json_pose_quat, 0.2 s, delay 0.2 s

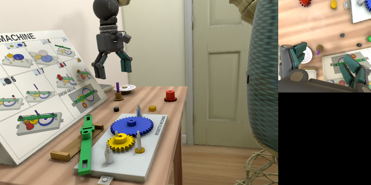R 644 28 108, -1 0 -100, 45 89 0, 106. Camera 272 726 268, 36 -89 -29, -93 -35 -8
{"arm": {"position": [0.644, 0.028, 0.108], "rotation": [0.003, -0.229, -0.973, 0.000], "gripper": 0.106}}

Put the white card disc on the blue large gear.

{"arm": {"position": [0.660, -0.066, 0.091], "rotation": [0.001, -0.250, -0.968, -0.001]}}
